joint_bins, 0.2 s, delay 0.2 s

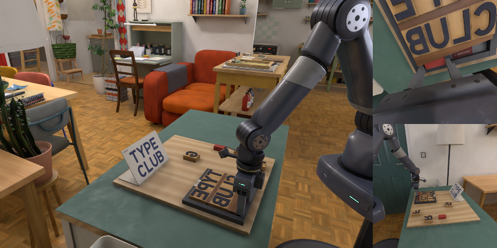R joints -3 47 95 0 38 42, 487 20 45, 0 0 -100, -63 -77 1, 54. Torso joints 507. Base. Camera 781 550 540, -20 -90 -39, -98 20 2

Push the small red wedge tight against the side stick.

129 126 129 128 129 127 132 128 128 128 128
